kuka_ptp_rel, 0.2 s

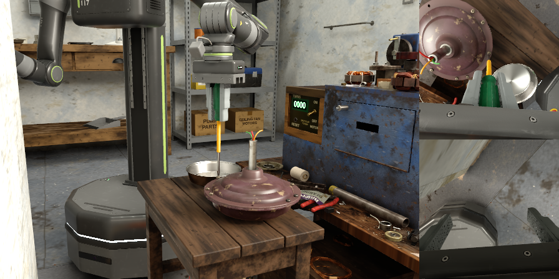R joints 8 3 107 3 -115 3, 424 -234 624, 0 0 -100, 0 -100 0, 110. L joints 7 50 88 49 -96 166, 430 520 655, -1 0 -100, -23 -97 0, 20. Torso joints 572. Camera 1217 816 778, -91 -36 -21, -37 93 0

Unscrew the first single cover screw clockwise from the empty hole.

L: PTP_REL {A1 -0.01, A2 0.08, A3 -0.11, A4 0.16, A5 0.13, A6 0.04}
L: GRIP(0.5)
